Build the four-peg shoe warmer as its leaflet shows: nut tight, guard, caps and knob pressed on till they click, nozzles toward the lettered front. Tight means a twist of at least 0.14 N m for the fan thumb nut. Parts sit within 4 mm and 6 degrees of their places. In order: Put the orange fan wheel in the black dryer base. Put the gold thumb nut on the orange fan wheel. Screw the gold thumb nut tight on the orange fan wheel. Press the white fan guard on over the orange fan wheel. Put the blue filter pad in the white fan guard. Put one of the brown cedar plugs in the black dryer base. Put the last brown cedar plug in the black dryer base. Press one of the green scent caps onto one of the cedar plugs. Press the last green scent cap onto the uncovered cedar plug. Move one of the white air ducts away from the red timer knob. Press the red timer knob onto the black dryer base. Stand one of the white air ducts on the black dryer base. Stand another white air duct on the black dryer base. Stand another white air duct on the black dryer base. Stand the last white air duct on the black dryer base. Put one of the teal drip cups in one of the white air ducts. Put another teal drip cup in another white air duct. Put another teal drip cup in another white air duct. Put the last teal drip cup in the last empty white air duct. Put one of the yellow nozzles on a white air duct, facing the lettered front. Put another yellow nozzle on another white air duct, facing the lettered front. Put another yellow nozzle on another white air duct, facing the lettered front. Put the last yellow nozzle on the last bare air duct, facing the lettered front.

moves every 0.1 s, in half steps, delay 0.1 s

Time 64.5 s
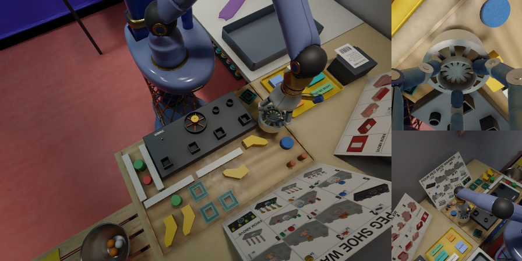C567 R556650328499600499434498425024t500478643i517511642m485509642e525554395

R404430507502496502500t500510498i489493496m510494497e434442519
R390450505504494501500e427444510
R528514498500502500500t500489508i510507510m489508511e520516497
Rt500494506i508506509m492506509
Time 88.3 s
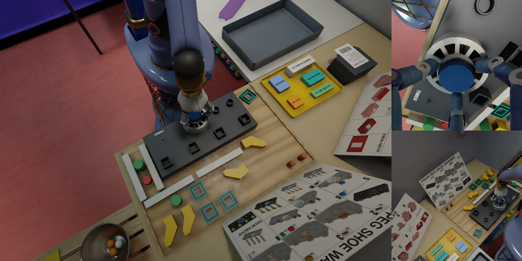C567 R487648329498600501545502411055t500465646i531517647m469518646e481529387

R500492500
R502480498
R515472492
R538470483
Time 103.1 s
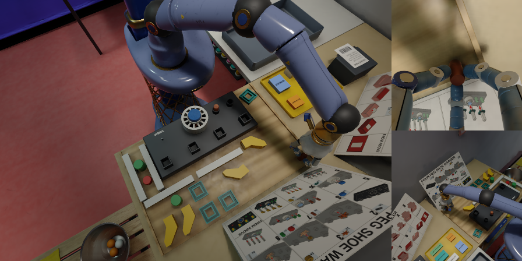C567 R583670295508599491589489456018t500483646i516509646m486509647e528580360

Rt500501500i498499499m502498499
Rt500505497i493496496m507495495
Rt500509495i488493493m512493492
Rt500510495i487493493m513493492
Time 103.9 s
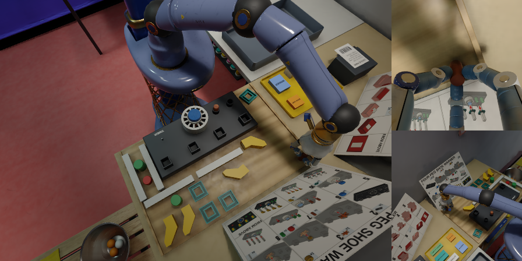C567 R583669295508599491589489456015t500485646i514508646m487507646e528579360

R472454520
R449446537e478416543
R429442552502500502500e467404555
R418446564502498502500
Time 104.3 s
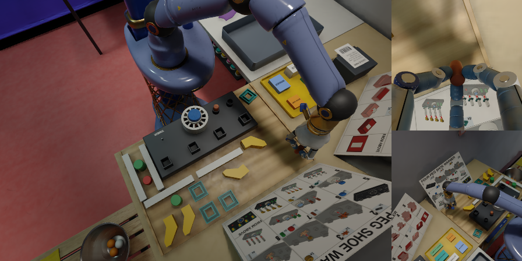C567 R575660300509599491589488457015t500485646i514508646m487507646e525568365

R413454573504496501500
R412460579506496503500
R412466581507496505500
R415470583507496505500
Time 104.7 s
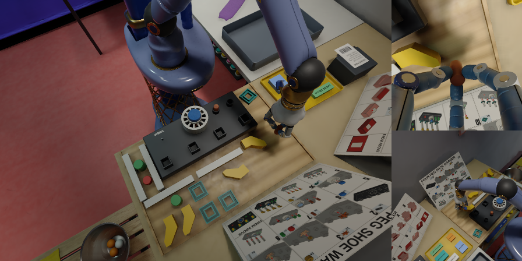C567 R556650316509599494590489459015t500485646i514508646m487507646e512547377

R413474583505496505500
R413478585505496505500
R413484585505496503500
R413490583
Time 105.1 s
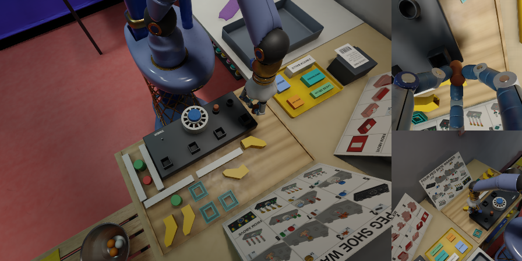C567 R538644334507600496592492461015t500485646i514508646m487507646e495534387

R421506572503498504500
R437524555
R460532534
R482528515m512494494
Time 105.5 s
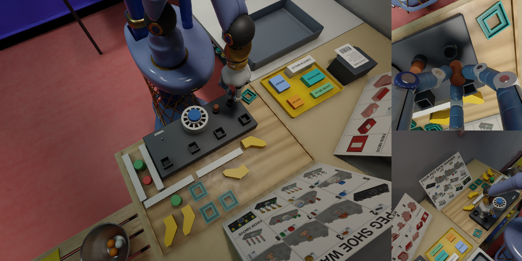C567 R522648349507600497592493462015t500485646i514508646m487507646e479528394

R495516505
R500506500
hold
hold
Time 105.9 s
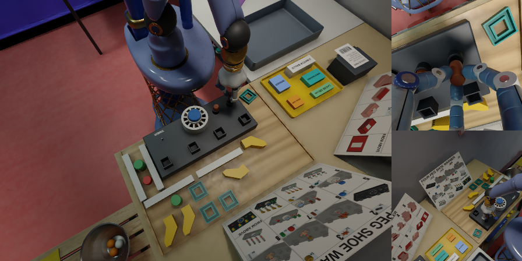C567 R521650349506600498592494462015t500485646i514508646m487507646e480528393

R500500500
R500504500
R500508500
R500510500
R500512500
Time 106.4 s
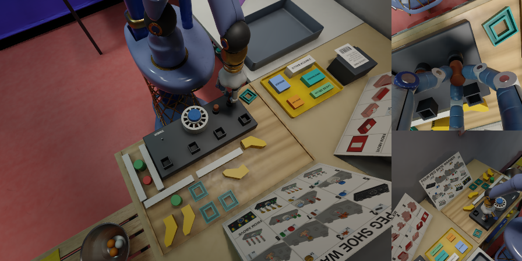C567 R521651349506600498592494462015t500485646i514508646m487507646e481528393

R500512500
R500510500e514504502
R498510500
R500512500
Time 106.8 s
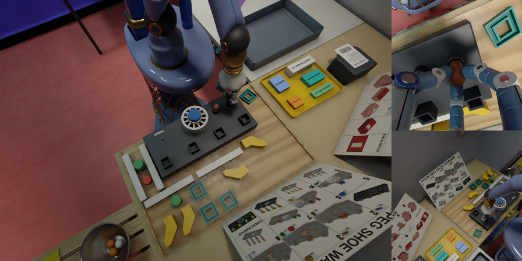C567 R521653349506600498592494462015t500485646i514508646m487507646e484529393

R500512500
R500510500
R500510500
R500510500
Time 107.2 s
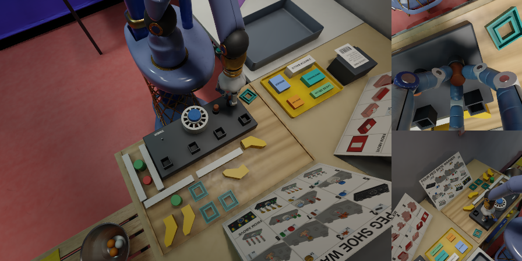C567 R521656349506600498592494462015t500485646i514508646m487507646e486530392

R500510500
R500510500
R500510500
hold
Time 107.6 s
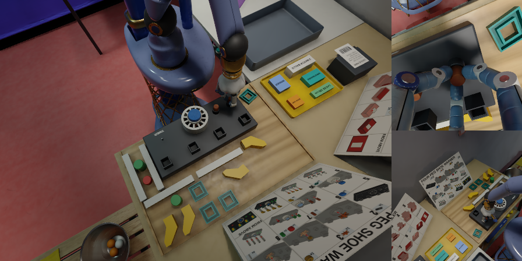C567 R521658349506600498592494462014t500485646i514508646m487507646e488530391

R500498500
hold
hold
hold
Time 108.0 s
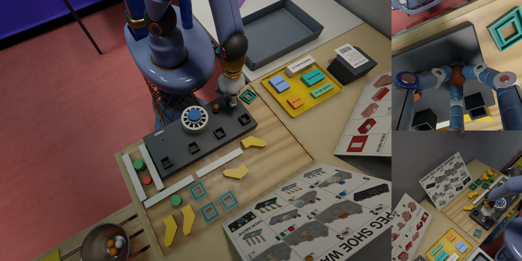C567 R521658349506600498592494462015t500485645i514508646m487507646e488530391

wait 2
Rt500505498i493496497m507497497
Rt500501500i499500500m501500500
Rt500499500i501500500m499500500
Rt500498500i501501500m499501500
Rt500498499i501501499m498501499
Rt500497500i502501500
Rt500497500i503502500m497502500
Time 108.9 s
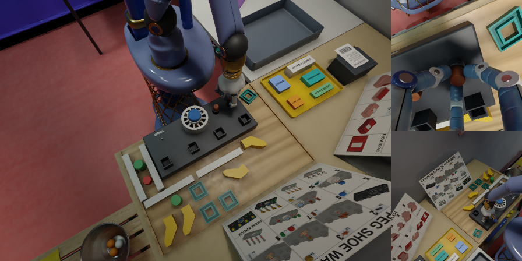C567 R521658349506600498592494462020t500483645i516509646m485509646e488530391

Rt500497500m496502500
Rt500497501m497502501
Rt500497501m498501501
hold
hold
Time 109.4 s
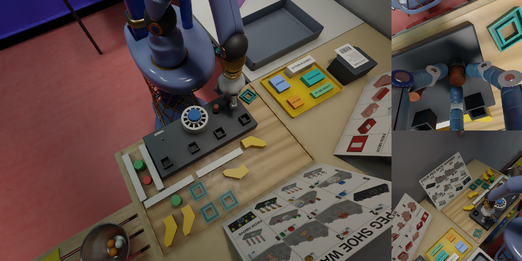C567 R521658349506600498592494462028t500478646i519511646m481511647e488530391

R500492500
R500480500i501501501
R495464495
R485450482
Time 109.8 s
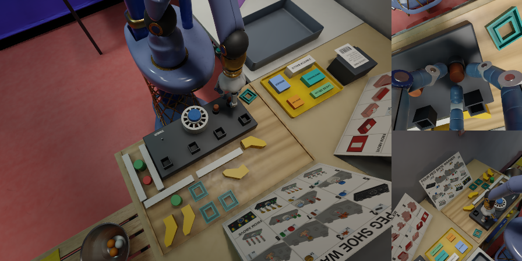C567 R521654349506600498592494462029t500477647i520511647m481511647e484529393

R474450459500500502500t500495500i504502500m496503500
R460464429500502502500t500492500i507504500m493504500
R451480406500502502500t500493500
R447490396501502504500
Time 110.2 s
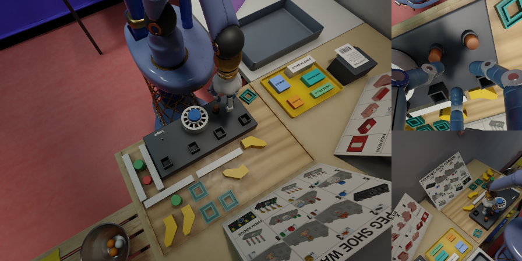C567 R514646338506600498592494462040t500471647i525514647m476514647e480528392

R445496393
R444500391499502504500
R444502391499502504500
R445502393499504504500
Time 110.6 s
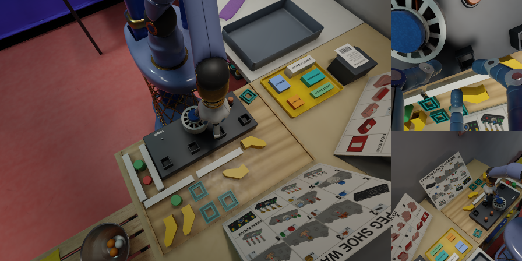C567 R502645314503600499592497461046t500469647i527516647m474515647e486532381

R443502393e522538426
R439504393500504502500
R439510395
R437520396498504500500
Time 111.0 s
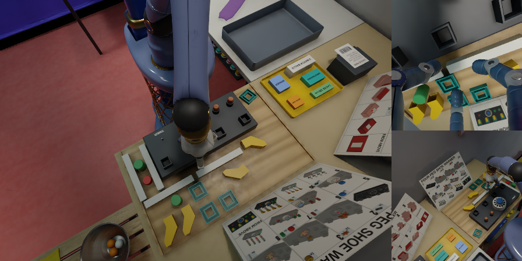C567 R489646291501600501591500458046t500469647i527516647m474515647e491540364

R437526398
R439528397498502500500
R445532407498502502500
R453536422
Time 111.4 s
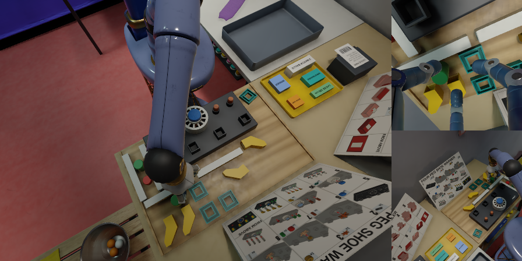C567 R476652269500600501590500457046t500469647i527516647m474515647e487554345

R468536444
R484534470
R496526488
R500512498
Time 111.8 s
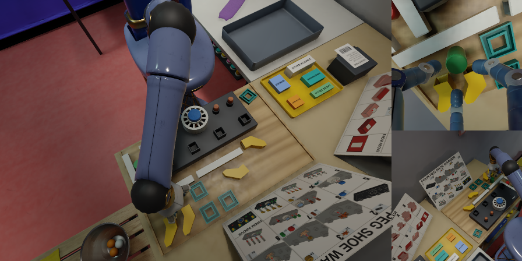C567 R470660259500600501590501456046t500469647i527516647m474515647e483566334

hold
hold
hold
R500508502
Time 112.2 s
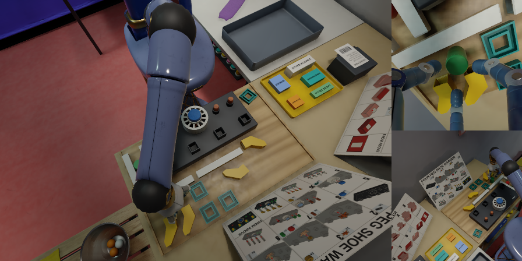C567 R470660259500600500590500456046t500469647i527516647m474515647e483566334

R501516506500500502500e512508498
R501526504
R502532502
R500530500
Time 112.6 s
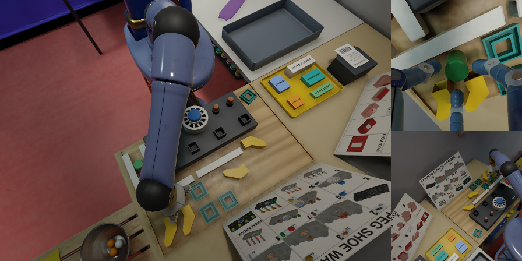C567 R470666260499600500590501456046t500469647i527516647m474515647e484568333

R500520500
R500508500
hold
hold
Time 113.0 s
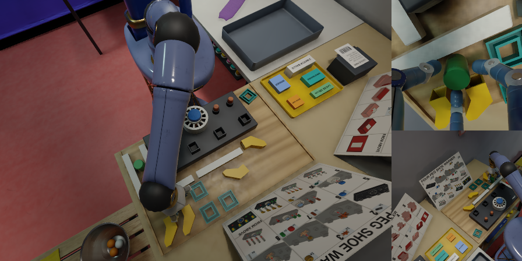C567 R470668260499600500590501456046t500469647i527516647m474515647e484570332

Rt500503500i497498500m503498500
Rt500505500i495497500m505497500
Rt500505500i495497500m505497500
Rt500505500i495497500m505497500
Rt500505500i495497500m505497500
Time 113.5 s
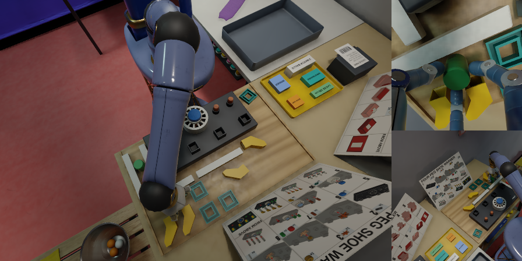C567 R470668260499600500590501456035t500474647i523513647m478513647e484570332

Rt500505500i495497500m505497500
Rt500504498i494496497m507496497
Rt500512494i484491491m517490491
Rt500520490i475486484m525485484
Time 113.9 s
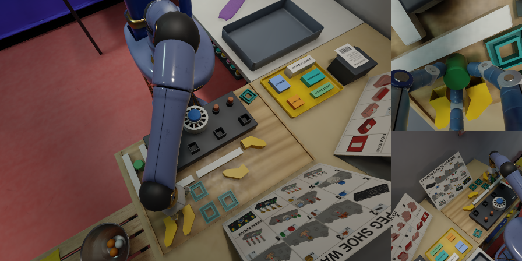C567 R470668260499600500590501456030t500476647i520511647m480511647e484570332

Rt500521489i474485483m526485482
Ri475485484m526485483
Ri476485485
Rt500520490
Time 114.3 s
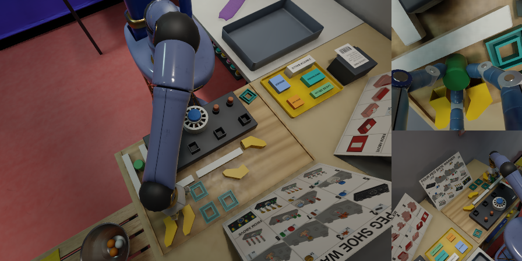C567 R470668260499600500590501456028t500478646i519511646m482511646e484570332

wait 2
R500486502
R503472504
R513456518
R528446539
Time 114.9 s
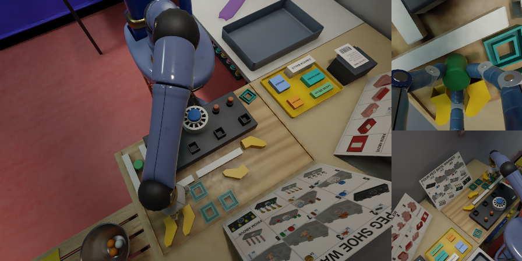C567 R470665260499600500590501456028t500478646i519511646m482511646e484568333

R545444562500498500500
R558450581502492500500
R563456590502484500500m524484484e529434579
R564460594502478502500
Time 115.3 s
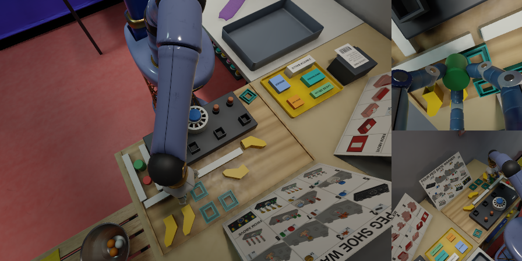C567 R479654272499600500591500459028t500478646i519511646m482511646e489554345

R564464598502470502500
R562468600504462501500
R560470601504452501500
R558470601502446502500
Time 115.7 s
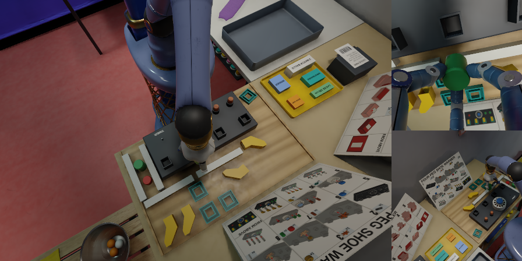C567 R493646293499600500598501479028t500478646i519511646m482511646e491541364

R555472603502442500500
R553474606504440499500
R553478606504444499500
R551482606502450498500
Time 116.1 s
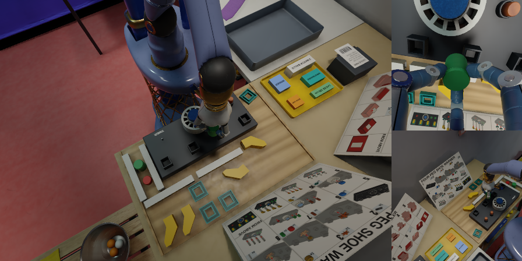C567 R506639318499600500596501526028t500478646i518511646m482511646e482530384

R551488608502458498500
R551496606502468500500
R549512592502478500500
R542526573502486500500
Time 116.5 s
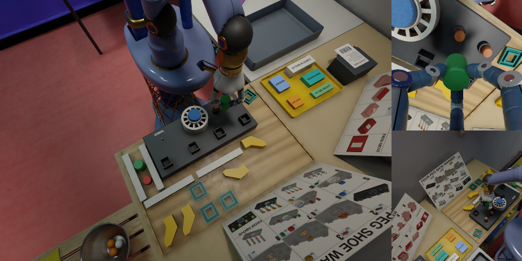C567 R516637338500600500586500551028t500478646i518511646m482511646e475527392

R526530545i477484485m524483483
R511528519502498500500
R503516506
hold
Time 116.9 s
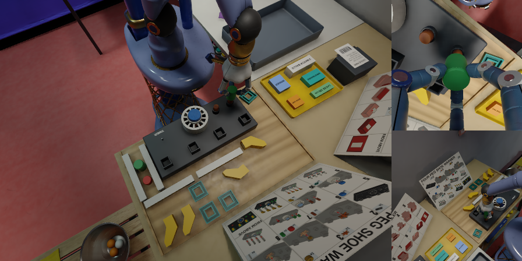C567 R522643349500600500583500556028t500477646i519511646m482511646e477527393

R500500500
hold
hold
R500504500
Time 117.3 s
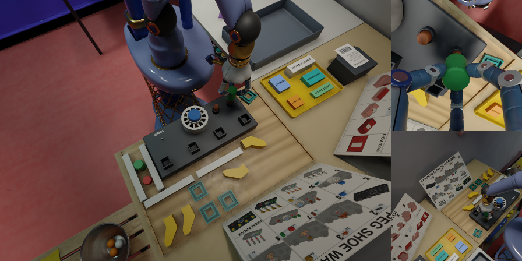C567 R522644349500600501583500556028t500477646i519511646m482511646e478528392

R500508500
R502512500498500500500m523483484
R502512502
R500510502
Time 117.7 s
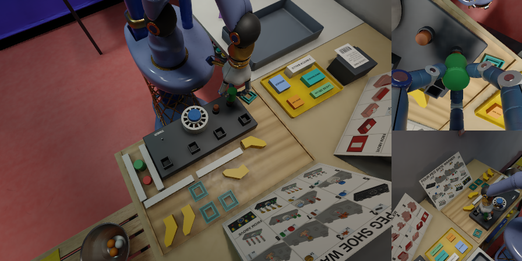C567 R522646349500600500583500556028t500477646i519511646m482510646e479528392

R500510500
R500510498
R500510498
R500510500
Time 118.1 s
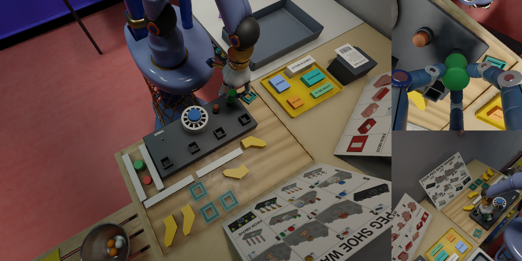C567 R522648349500600500583500556028t500477646i519510646m482510646e481528391

R500512500
R500512500
R500510500
R500510500
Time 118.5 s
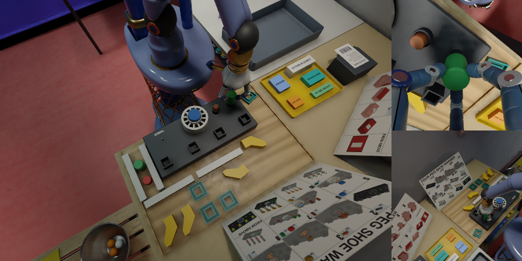C567 R522651349500600500583500556028t500477646i519510646m482510646e483529390

R500510500t500521490i478484486m523483484
R500512500e512504502
R500512500e512504502
R500510500e510502499
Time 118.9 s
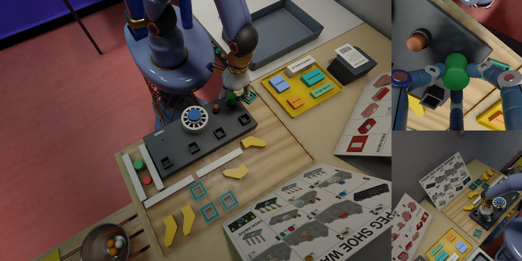C567 R522653349500600500583500556028t500477646i519510646m482510646e485530390

R500510500
R500512500
R500512500
R500510498
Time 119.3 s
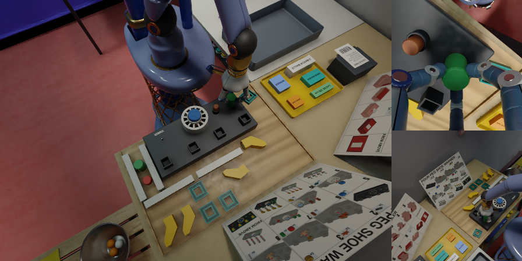C567 R522656349499600500583501556028t500477646i519510646m482510646e487530389

R500510498
R502512500
R502514500
R500500498m521482486
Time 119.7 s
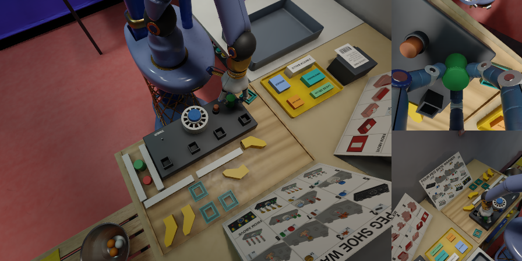C567 R522657349500600500583501556027t500477646i519510646m482510645e488531388

Ri475487485m524486485
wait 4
R500500500
hold
hold
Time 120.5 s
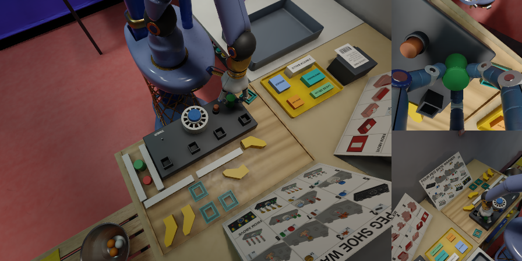C567 R522657349500600500583501556027t500477646i519511646m482511646e488531389

hold
Rt500518492i479487487m521487487
Rt500508497i491494496m509494496
R502500498t500499500i500500501m500500501
Rt500499500i501501500m499500500
Rt500499500m499501500
Rt500498499i501501499m498501499
Rt500496500i503502500m496502500
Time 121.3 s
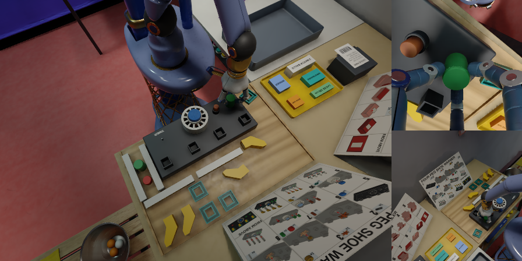C567 R522657349500600500583500556033t500474646i521512646m481512646e488531389

Rt500495500i504503500m495503500
Rt500498500m495502500
Rt500499500m497502500
hold
